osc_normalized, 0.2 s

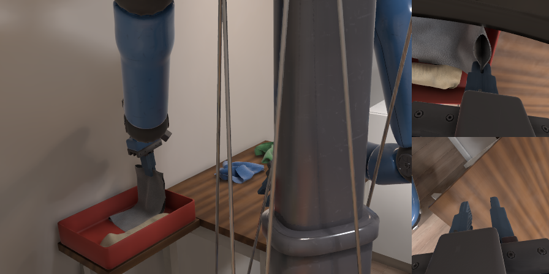R 353 -108 119, 47 34 -81, 87 0 50, 30. L 620 160 134, 7 -11 -99, 53 -84 13, 3. Base. Camera -727 344 702, 91 -25 -33, -28 -96 -5

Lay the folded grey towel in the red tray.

[0.000, 0.000, 0.000, 0.000, 0.000, 0.000, 0.36, -0.047, 0.073, -0.036, -0.079, -0.053, 0.001, 0.97, 0.000, 0.000, 0.000]
